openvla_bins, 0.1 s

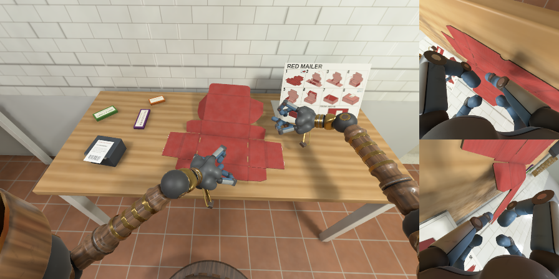R 322 -104 938, -78 -13 62, -34 -74 -58, 15, tips 0 0 179, 35 0 132, 0 34 132, -34 0 132. L 46 111 788, 51 -6 86, -36 89 28, 15, tips 0 0 179, 34 0 132, 0 -34 132, -35 0 132. Base. Camera 728, 0 -65 -76

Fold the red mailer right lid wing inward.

128 125 132 130 127 129 20 128 128 128 128 128 128 128 128 128 128 128 128 137 134 131 131 126 125 19 128 128 128 128 128 128 128 128 128 128 128 128 128 128 128
